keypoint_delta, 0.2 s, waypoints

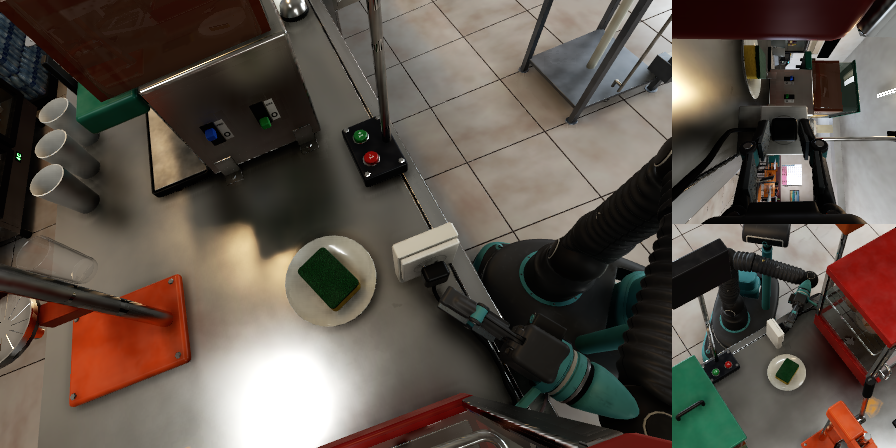R 65 487 98, -79 -2 61, -2 -100 -5, 37. Camera 1521, -18 89 42, 98 20 0

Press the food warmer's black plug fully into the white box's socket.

R500499501499484499499516500
